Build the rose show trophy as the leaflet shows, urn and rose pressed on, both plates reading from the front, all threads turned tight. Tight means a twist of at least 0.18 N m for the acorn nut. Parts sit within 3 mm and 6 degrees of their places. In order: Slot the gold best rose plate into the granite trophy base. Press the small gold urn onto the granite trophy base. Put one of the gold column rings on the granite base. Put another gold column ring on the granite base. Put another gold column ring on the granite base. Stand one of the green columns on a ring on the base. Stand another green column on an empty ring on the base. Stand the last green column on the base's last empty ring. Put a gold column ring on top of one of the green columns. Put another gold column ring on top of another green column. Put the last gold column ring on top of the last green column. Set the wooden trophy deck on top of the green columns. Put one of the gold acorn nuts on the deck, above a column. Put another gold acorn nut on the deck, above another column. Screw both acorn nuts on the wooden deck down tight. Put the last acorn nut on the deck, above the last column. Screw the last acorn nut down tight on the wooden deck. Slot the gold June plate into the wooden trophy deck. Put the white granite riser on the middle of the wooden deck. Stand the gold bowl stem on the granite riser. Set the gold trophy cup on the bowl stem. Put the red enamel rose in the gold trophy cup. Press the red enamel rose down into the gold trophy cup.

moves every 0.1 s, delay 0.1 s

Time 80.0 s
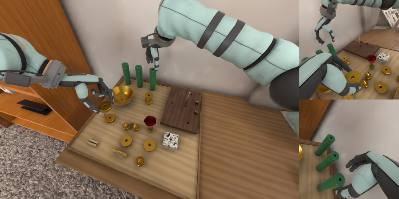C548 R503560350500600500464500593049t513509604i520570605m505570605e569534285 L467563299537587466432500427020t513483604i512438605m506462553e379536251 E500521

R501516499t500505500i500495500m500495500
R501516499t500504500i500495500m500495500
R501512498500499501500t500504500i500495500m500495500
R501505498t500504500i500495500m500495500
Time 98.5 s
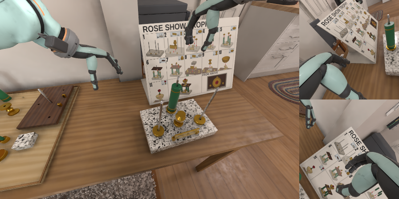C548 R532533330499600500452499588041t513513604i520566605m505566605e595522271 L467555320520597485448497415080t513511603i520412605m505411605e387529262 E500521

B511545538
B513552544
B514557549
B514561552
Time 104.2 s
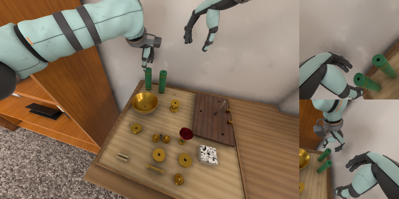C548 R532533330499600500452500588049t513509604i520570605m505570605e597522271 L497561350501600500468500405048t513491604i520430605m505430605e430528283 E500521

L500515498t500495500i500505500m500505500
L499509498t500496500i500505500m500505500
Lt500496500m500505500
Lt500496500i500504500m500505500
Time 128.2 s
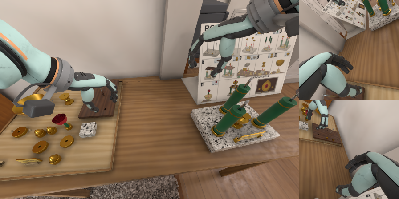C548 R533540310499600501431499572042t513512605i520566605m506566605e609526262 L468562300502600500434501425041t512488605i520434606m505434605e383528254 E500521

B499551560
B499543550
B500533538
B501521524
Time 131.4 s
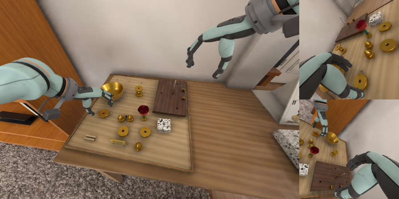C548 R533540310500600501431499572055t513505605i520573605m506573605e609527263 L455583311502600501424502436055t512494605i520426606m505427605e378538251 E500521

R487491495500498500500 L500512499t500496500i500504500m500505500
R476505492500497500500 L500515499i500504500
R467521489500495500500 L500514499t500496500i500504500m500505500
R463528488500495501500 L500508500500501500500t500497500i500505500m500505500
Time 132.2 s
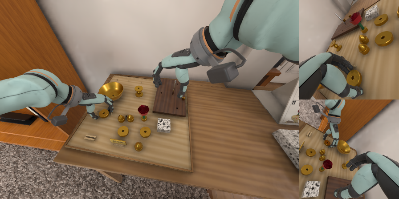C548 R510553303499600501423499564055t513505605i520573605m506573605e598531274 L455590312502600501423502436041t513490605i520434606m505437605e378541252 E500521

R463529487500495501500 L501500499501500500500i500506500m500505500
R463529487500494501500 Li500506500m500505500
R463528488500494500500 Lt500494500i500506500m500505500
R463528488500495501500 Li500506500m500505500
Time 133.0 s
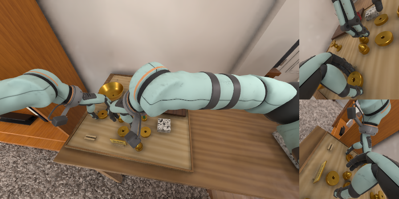C548 R479579293498600501414498551055t513505605i520573605m506573605e573547285 L455590312502600502423502436032t513489605i520445606m505445605e379541252 E500521

L501498500
L502489500t501483497i499507498m500507498
L503477500500498500500t500486498m499506498
L509467504500493500500t500489499i499506499m499506499
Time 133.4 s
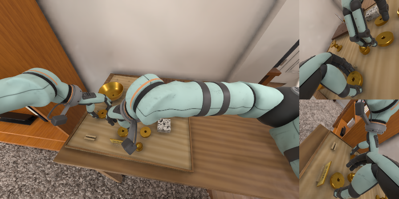C548 R477583293498600501414497550055t513505605i520573605m506573605e572549285 L456588312502600502423502436029t513487604i520445605m506445605e379541251 E500521

L516461510501488500500
L520459513500486500500
L520461513500486500500
L517467510501488500500
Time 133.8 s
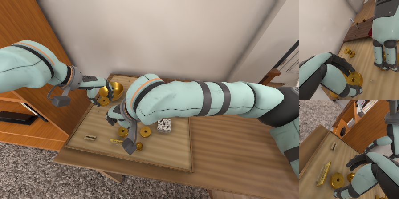C548 R477583293498600501414497551055t513505605i520573605m506573605e572549285 L461573316501600501434502425030t513488605i520445606m505445606e383535257 E500521

L512476506501491500500e515486512
R500498499 L507486503500495500500e509492507
hold
hold
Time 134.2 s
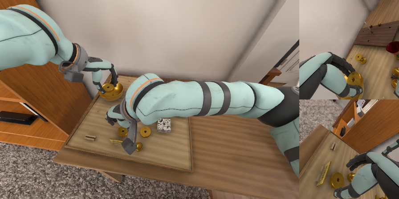C548 R477583293498600501414497551055t513505605i520573605m506573605e571549285 L466562319501600502445502416030t513488605i520445606m505445606e389530262 E500521

L500500499501500500500
hold
hold
hold
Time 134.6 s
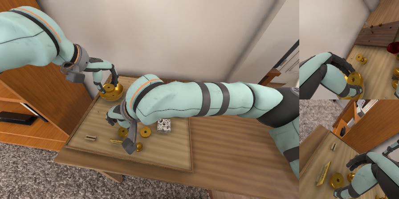C548 R477583293498600501414497551055t513505605i520573605m506573605e572549285 L466563320501600502445503416030t513488605i520445606m505445606e389530262 E500521

hold
R500506499t500505500i500494500m500495500
R500513499
R501515499t500505500m500495500 L501498499
R501514499t500504500i500495500m500495500
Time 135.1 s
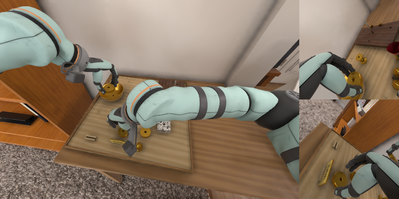C548 R477587293498600501414497551047t513509605i520568605m506569605e572551285 L466563320501600502445503416030t513488605i520445606m505445606e389530262 E500521

R500508499500499500500t500504500i500495500m500495500
Rt500504500m500495500
Rt500504500i500496500m500495500
Rt500505500i500496500m500495500
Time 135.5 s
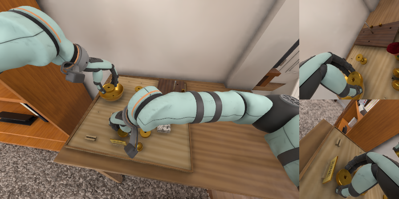C548 R477590293498600501413498550040t513511605i520563605m506563605e572554285 L466563320501600503445503416030t513488605i520445606m505445606e389530263 E500521

Ri500496500m500494500
Rt500505500i500496500m500494500
Rt500506500i500496501m500494500
Ri500496501m500494500
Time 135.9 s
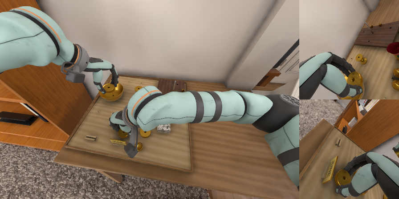C548 R477590293498600501413498550033t513512605i520558605m506557606e572554285 L466563320501600503445503416030t513488605i520445606m505445606e389530263 E500521

Rt500501500i500495500m500500499
Rt500503499i500497499m500498499
Rt500509499i500496499m499496499
R501498499t501515498i499495498m499493498
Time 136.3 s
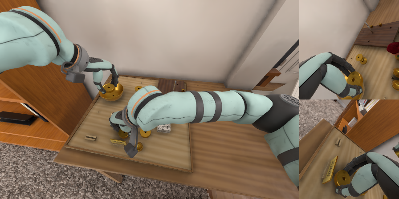C548 R477590293498600501413498550032t513511605i520556606m506555605e572554285 L466563320501600502445503416030t513488605i520445606m505445606e389530263 E500521

R501487499t501519497i499493498m499493497
R503474501500501500500t501517497
R513465505500504500500i499492498m500493498
R524460510500507500500i499491498e519478497
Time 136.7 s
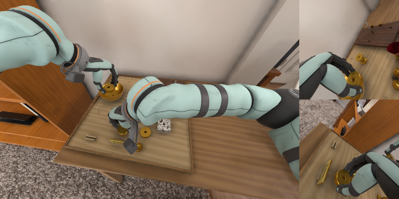C548 R478583294498600501414498551029t513514605i520556606m505554605e572550285 L466563320501600502445503416030t513488605i520445606m505445606e389530262 E500521

R533463514500510500500
R538468517500511500500
R539470518500512500500
R540470518500512500500
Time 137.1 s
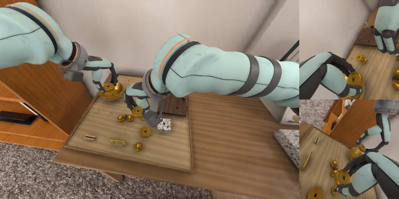C548 R492567300498600501423497563029t513514605i520556606m505554606e583539282 L466562319501600503445503416030t513488605i520445606m505445606e389530262 E500521

R540470518500512500500
R539471518500512499500
R539471518500512499500
R539471518500512500500
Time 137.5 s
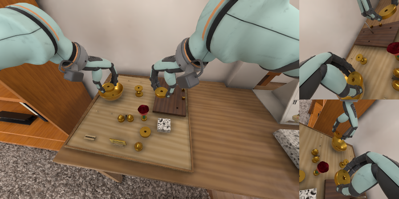C548 R510555309498600502436497577029t513514605i520556606m505554606e595531275 L466562319501600503445503416030t513488605i520445606m505445606e389530262 E500521

R539471518500511500500
R538472517500511499500
R532476514500510499500
R524481510501508499500
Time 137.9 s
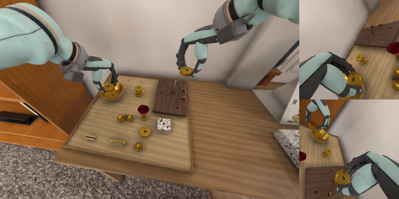C548 R527543317498600502450498587029t513514605i520556606m505554606e603525268 L466562319501600503445503416030t513488605i520445606m505445606e389530262 E500521

R512489505
R503496501
hold
hold
hold
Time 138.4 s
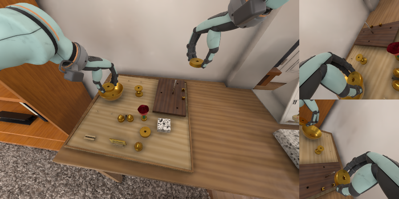C548 R532539320499600502454497589029t513514605i520556606m505554606e604523266 L466562319501600502445503416030t513488605i520445606m505445606e389530262 E500521

B501494493
B502484480
B503473466
B504462453
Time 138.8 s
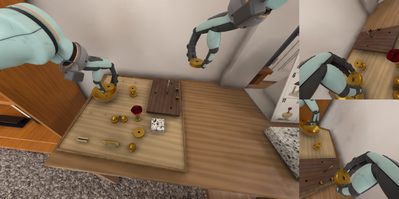C548 R532539320500600503454498589029t513514605i520556606m505554606e603523267 L467562319502600503445503416030t513488605i520445606m505445606e388530261 E500521

B505454443
R503498498500500501500 B505448435
R500498498 B504445430
B504443428
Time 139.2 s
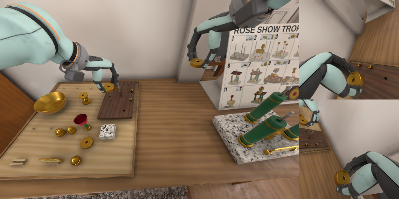C548 R532539319499600502454497589029t513514605i520556606m505554606e599523267 L467562319501600502445503416030t513488605i520445606m505445606e384529258 E500521

B505444430
L500498498 B505448435
B504454442
B504463453
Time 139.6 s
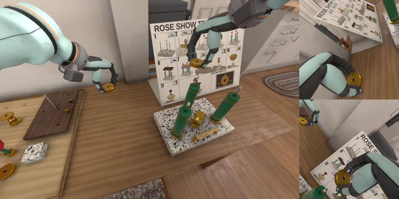C548 R531540319498600502454497589029t513514605i520556606m505554606e599523267 L466562319501600502445502416030t513488605i520445606m505445606e383529259 E500521

Lt500488498m500506497 B503473465
B502483479
hold
hold
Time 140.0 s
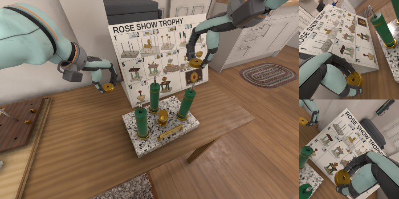C548 R531540319498600502454497589029t513514605i520556606m505554606e602523266 L466562319501600503445503416030t513488605i520445606m505445605e387530261 E500521

hold
hold
hold
L510492497
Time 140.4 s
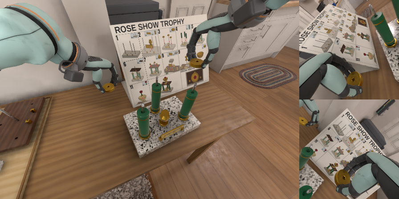C548 R532540320499600502454497589029t513514605i520556606m505554606e605524266 L466562319501600503445503416030t512488605i520445606m505445605e389530262 E500521

L518486496
L527480494
L534475493500500499500
Rt500516497i498490497m500493497 L538473492
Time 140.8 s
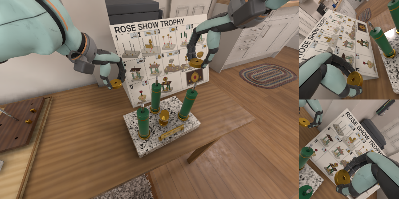C548 R532540320499600502454497589029t513514605i520556606m505554606e605524266 L476555317501600502445503416030t512488605i520445606m505445605e394527266 E500521

L538472492
L538472492
L538473492500501499500
L537477492
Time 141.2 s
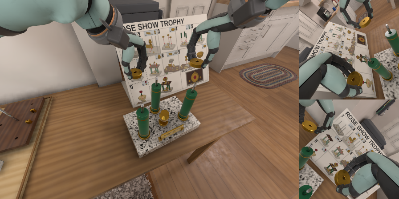C548 R532540320499600502454497589029t512514605i520555606m505554606e604524266 L493544315502600502445503416030t512488605i520445606m505445605e408519272 E500521

L535483493500500499500
L523498495
L510512497t500487498
L502511498t500488499
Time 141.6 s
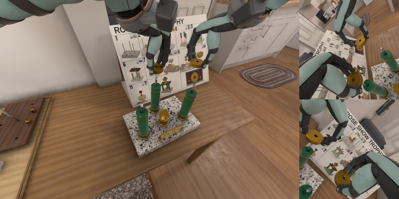C548 R531540320499600502454497589029t512514605i520555606m505554606e604524266 L505541312502600501445503416030t512488604i520445606m505445605e420514276 E500521

L499503499
hold
hold
hold
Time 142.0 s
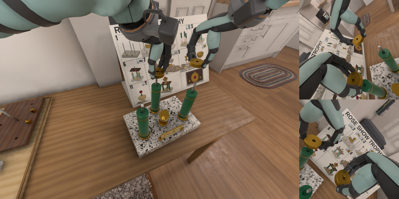C548 R532540320499600502454497589029t512514605i520555606m505554606e604524266 L506543312503600502445503416030t512488605i520446606m505445605e420515276 E500521

L499501499
L499503500499500500500
L499503500
L499503499
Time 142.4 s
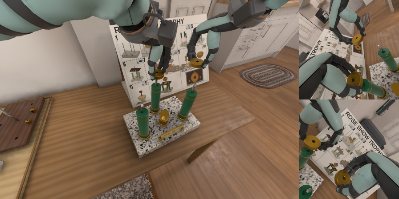C548 R532540320499600502454497589029t512514605i520555606m505554606e604524266 L506544313503600501445502416030t512488605i520446606m505445605e420516277 E500521

L499504499
L500504499
L500503499
L500503498
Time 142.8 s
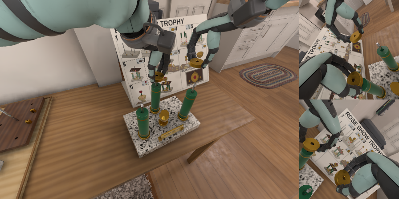C548 R532540320499600502454497589029t512514605i520555606m505554606e604524266 L506546313503600501445502416030t512488605i520446606m505445605e420517277 E500521

L499503498
L499503499
L500503499
L500504499
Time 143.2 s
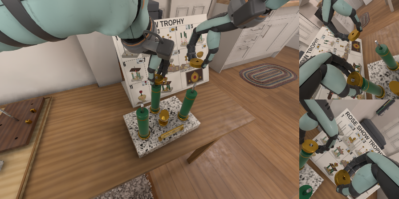C548 R532540320499600502454497589029t512514605i520555606m505554606e604524266 L506549313503600501445502416030t512488605i520446606m505445605e419518277 E500521

L499504499
L499503499t502488498
L500503499
L500503499
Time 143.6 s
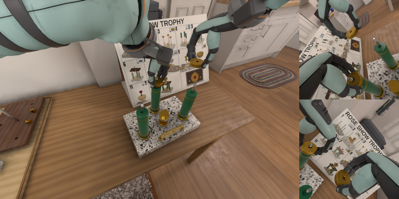C548 R532540320499600502454497589029t512514605i520555606m505554606e604524266 L506551313503600501445502416029t512488605i520446606m505445605e419519278 E500521

L499503499
L500503499
L500502498
hold
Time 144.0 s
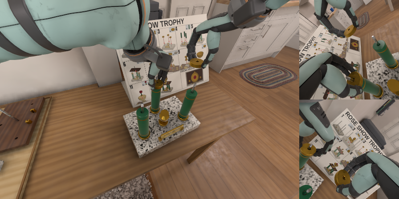C548 R532540320499600502454497589029t512514605i520555606m505554606e604524266 L506553313503600501445502416030t513488605i520446606m505446605e419520278 E500521

hold
R498499490 L500498499t500490499i499504499m500504499
R496499481 Lt500497500i500501500m500501500
R495498473501500499500 Lt500501500i500499500m500499500
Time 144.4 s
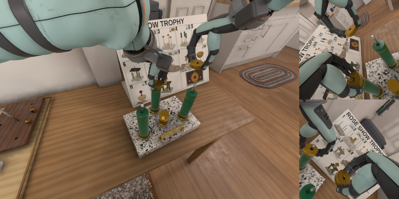C548 R531540317499600502454497589029t512514604i520555606m505554606e605523265 L506553313503600501445502416030t513488605i520446606m505445605e419520278 E500521

R494500469501501499500 L499496499t500501500i500499500m500499500
R495504476 L499487499t500502500i500498500m500498500
R497508486 L498478498t500502500i500497500m500498500
R498506493 L488479498t500505500i500493500m500493500
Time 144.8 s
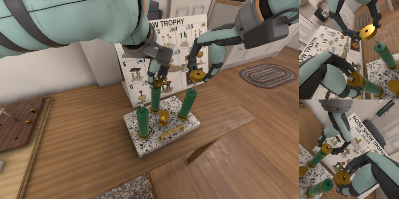C548 R529542306500600504455496589029t512514604i520555606m505554606e607521262 L505549313503600501445502416034t513490605i520444606m505443605e419519278 E500521

Rt502516497 L476487497500501501500t500506500i500486500m500487500
L466501495t500503500
R499498499 L459514495500501500500t500499500i500493499
L457520495500502500500t500497500
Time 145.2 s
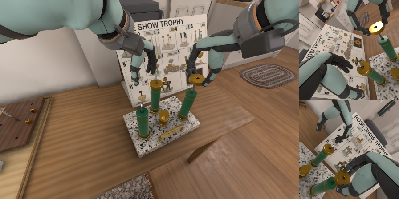C548 R529543306499600503455497589029t513513605i520555606m505554606e608522262 L494547311502600501444502417051t512495605i520431606m505431605e411518274 E500521

L457521495500502500500t500497500
L457521494500502501500
L459520494
L466516495500501501500
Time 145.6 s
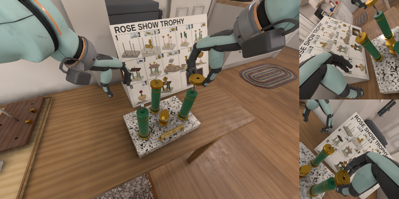C548 R529543305499600503455497589029t513513605i520555606m505554606e608522262 L475557309502600501442503419049t513492605i520430605m505430605e393526265 E500521

L475512497
L487506498
hold
hold
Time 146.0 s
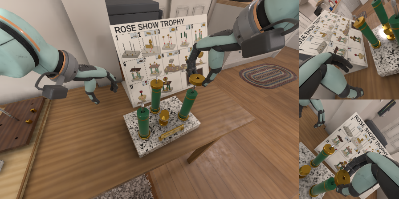C548 R529543306500600503455497589029t513513605i520555606m505554606e608522262 L466562308502600502441503419049t513492605i520430605m505430605e385529257 E500521

L500498499
hold
hold
L501499499
R501498499 L501499500
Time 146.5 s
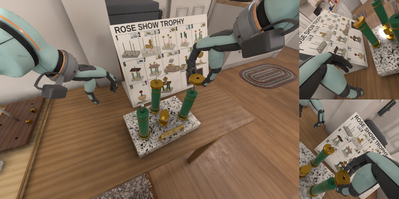C548 R529543306500600503455497589029t513513605i520555606m505554606e608522262 L466562308502600501441502419049t513492605i520430605m505430605e385529257 E500521

L501498500
hold
hold
hold
R500500498
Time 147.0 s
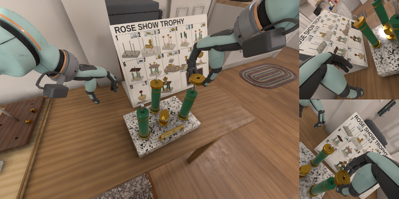C548 R529543306500600503455497589029t513513605i520555606m505554606e608522262 L466562309502600501441502419049t513492605i520430605m505430605e385529257 E500521

R500502498
R501503499
R501503499
R500503499
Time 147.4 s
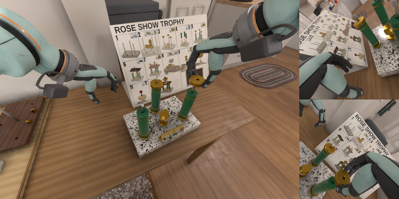C548 R529544305500600503455497589029t513513605i520555606m505554606e608522262 L466562309502600501441502419049t513492605i520430605m505430605e385529257 E500521

R500503499
R500504499
R500504499
R500503499
